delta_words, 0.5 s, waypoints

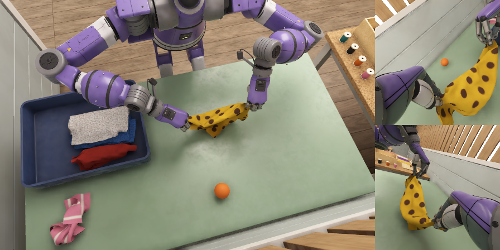R -5 882 362, 30 95 7, 86 -24 -44, 0, tips 11 45 125, 21 49 125, 2 50 127, -12 47 122. L 238 855 425, 0 100 0, 8 0 100, 0, tips 13 -39 125, 20 -51 126, 3 -50 125, -13 -47 122. Base. Camera 1040, 1 93 37, 100 -1 0

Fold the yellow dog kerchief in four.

R right 2 up 41 near 4 tipaway 4 cw 14 tipleft 1t507528488i498483492m503490494 L right 1 up 37 near 4 ccw 3t504471487i500519492m501507496r500499500 B500499500
